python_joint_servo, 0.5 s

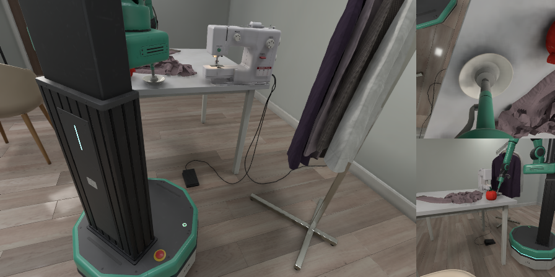R joints -34 9 60 95 -28 0 73, 378 218 762, 23 16 -96, 16 97 20, 40. Torso joints 695. Camera -415 -547 1119, 74 40 -54, 51 -86 7
arm.servo_j([-0.599, 0.151, 1.044, 1.658, -0.487, 0.002, 1.273])
arm.gripper.move(0.040)
torso.move(0.695)

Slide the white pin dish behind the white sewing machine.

arm.servo_j([-0.600, 0.181, 1.177, 1.487, -0.481, 0.008, 1.274])
